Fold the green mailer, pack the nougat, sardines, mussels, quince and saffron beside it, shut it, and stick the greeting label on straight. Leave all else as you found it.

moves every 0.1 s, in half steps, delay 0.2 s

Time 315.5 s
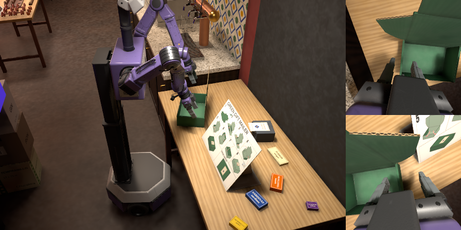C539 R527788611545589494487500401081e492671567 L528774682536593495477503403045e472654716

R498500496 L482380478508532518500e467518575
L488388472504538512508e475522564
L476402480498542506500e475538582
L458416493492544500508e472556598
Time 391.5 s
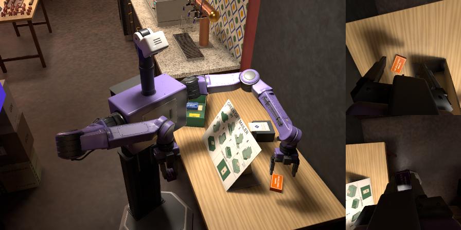C539 R491744451510596475407500464038e410677431 L621783483498599484401501516090e588703565

L526568550506522500500
hold
L503506505
hold
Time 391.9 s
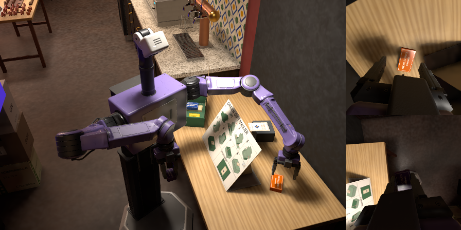C539 R491744451510596475407500464038e410677431 L628798493495599488405499533090e589712566

hold
hold
hold
hold
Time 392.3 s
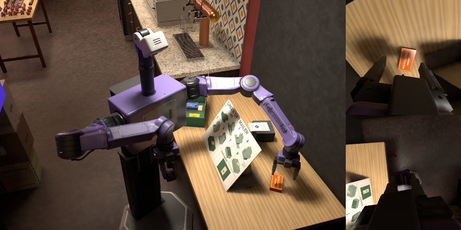C539 R491744451510596475407500464038e410677431 L628798493496599489406500533090e589712566

R498500499
hold
hold
hold
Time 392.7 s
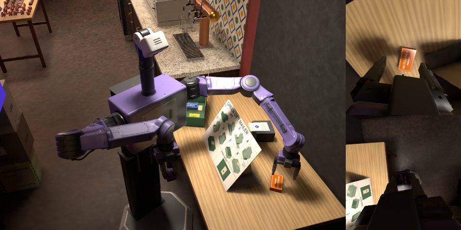C539 R491744451510596475407500464038e410677431 L628798494496599489406500533090e589712566

hold
L491528514489500504500
L482556524478502508500
R499500502 L480582530474502509500
L485586524478502508500
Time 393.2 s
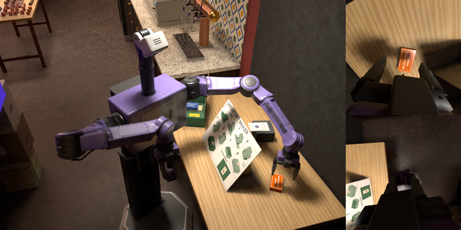C539 R491744451510596475407500464038e410677431 L628800494495599486406500533090e589712566

L490580515
L495566506
L497544500e498528493
L498528499e497520497
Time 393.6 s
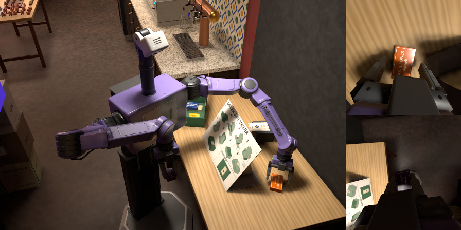C539 R491744451510596474407500464038e410677431 L625815498490596475406499534090e590719573

Le498508499
hold
L500500500
L500500500500500500460
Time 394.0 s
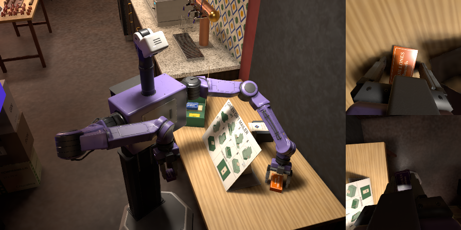C539 R491744451510596475407500464038e410677431 L625820498490596474406500534090e589723571

L500500500500500500460
L500500500500500500466
hold
hold
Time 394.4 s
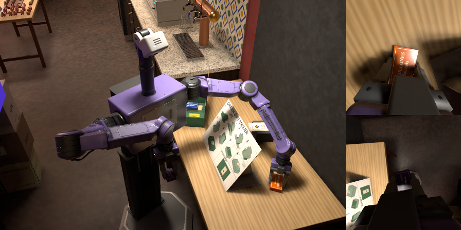C539 R491744451510596475407500464038e410677431 L625820498490596475406500534057e589723571

hold
L500498500
L500488500
L498472499
L496436489500496500500
L492406478500492500500
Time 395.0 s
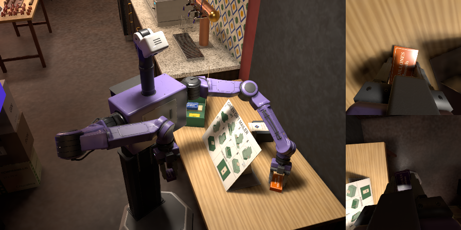C539 R491744451510596475407500464038e410677431 L625819498490596474406500534057e589723571

L487388460500488500500
L481388445500484500500e500454497
L477392431500480500500e500460482
L475394427500478500500
